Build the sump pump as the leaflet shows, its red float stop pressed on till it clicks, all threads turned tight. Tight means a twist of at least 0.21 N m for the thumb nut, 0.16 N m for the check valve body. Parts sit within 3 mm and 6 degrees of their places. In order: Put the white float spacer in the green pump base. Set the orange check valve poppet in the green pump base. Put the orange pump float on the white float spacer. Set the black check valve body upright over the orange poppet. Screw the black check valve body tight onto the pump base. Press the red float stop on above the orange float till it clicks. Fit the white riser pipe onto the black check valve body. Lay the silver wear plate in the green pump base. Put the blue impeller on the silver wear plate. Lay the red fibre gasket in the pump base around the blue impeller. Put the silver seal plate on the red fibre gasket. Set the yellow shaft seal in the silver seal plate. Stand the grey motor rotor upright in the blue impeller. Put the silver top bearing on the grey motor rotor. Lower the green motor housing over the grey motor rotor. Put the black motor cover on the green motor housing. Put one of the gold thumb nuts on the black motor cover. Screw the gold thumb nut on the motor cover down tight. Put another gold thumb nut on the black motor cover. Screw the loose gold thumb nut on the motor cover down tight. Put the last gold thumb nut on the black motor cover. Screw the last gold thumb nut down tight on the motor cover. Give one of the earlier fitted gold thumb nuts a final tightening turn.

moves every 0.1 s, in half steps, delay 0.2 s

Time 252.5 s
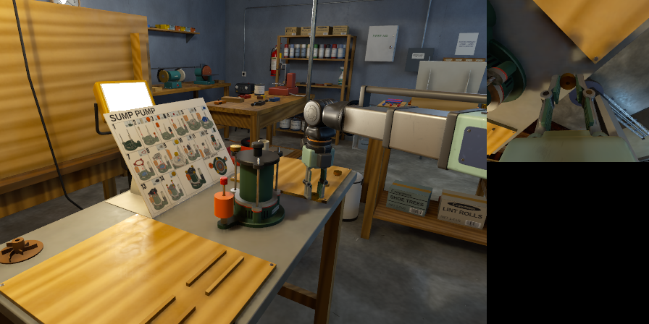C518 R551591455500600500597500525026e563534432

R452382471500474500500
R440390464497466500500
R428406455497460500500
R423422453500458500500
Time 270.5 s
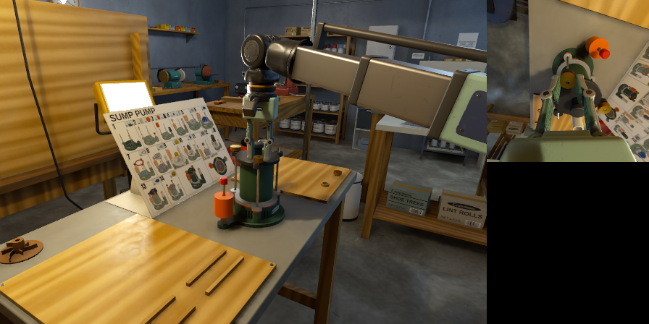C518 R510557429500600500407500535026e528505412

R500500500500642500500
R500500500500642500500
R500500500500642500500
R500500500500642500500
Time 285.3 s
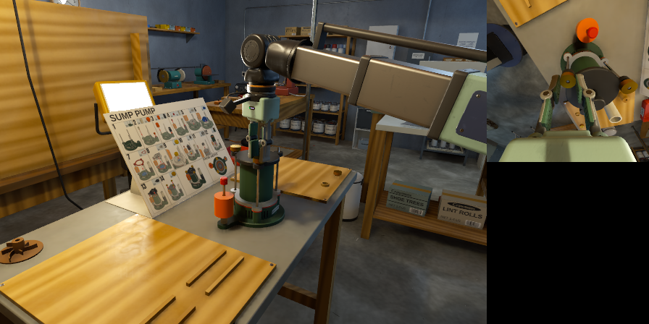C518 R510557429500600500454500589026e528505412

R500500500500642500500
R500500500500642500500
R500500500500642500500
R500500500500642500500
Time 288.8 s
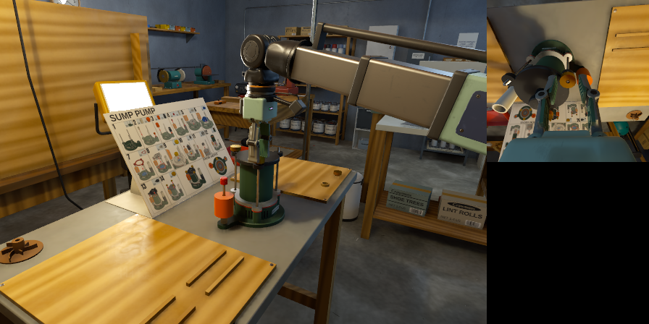C518 R510557429500600500447500415037e527505412

R500500500500398500500
R500500500500376500500
R500500500500370500500
R500500500500368500500
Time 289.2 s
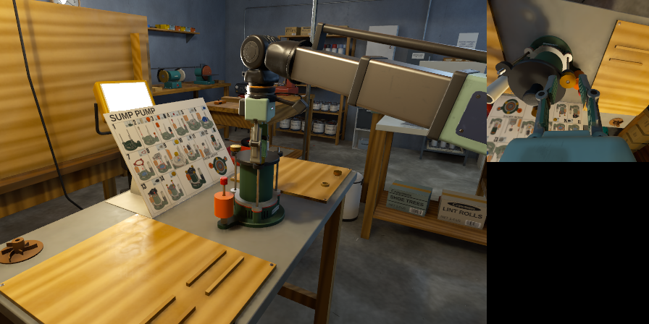C518 R510557429500600500474500403037e527505412

R500500500500366500500
R500500500500366500500
R500500500500366500500
R500500500500366500500
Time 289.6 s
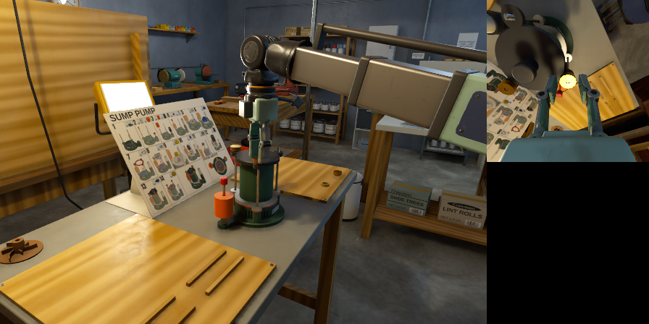C518 R510557429500600500558500418037e527505412

R500500500500368500500
R500500500500368500500
R500500500500368500500
R500500500500366500500
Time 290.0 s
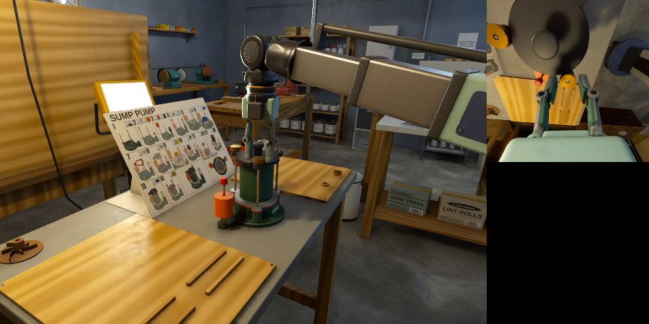C518 R510557429500600500596500474037e528505411

R500500500500366500500
R500500500500366500500
R500500500500366500500
R500500500500368500500
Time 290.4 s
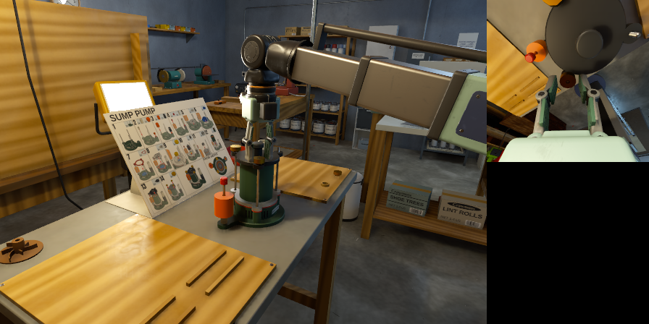C518 R510557429500600500587500550037e528505412

R500500500500368500500
R500500500501368498500
R500500500501390498500
R500500500500432500500
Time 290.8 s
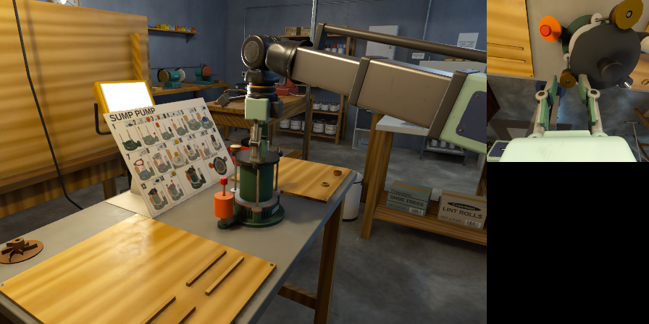C518 R510557429499600500527500596037e528505412

R500500500500470500500
hold
R500500500500498500463
hold
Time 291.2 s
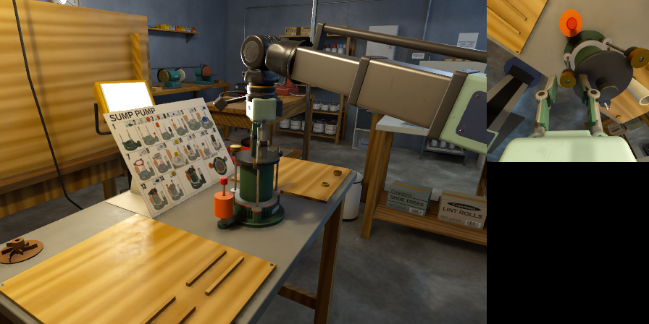C518 R510557429500600500478500598037e528505412

hold
hold
hold
hold
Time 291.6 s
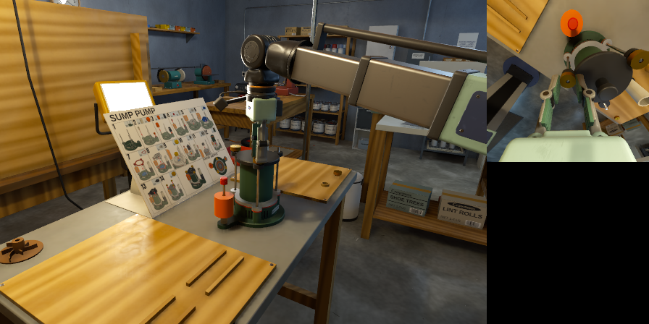C518 R510557429500600500477500597026e528505412

R500500500500512500500
R500500500500534500500
R500500500500556500500
R500500500500568500500
R500500500500570500500
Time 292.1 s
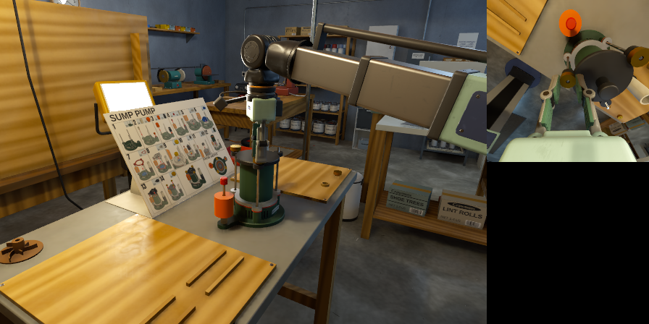C518 R510557429500600500488500599026e528505412

R500500500500570500500
R500500500500570500500
R500500500500572500500
R500500500500560500500
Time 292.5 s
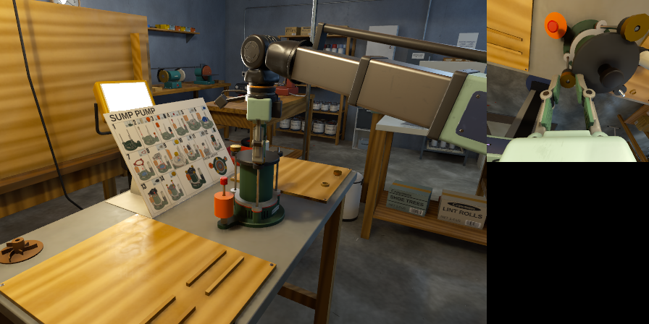C518 R510557429500600500529500596026e528505412

R500500500500538500500
hold
hold
hold
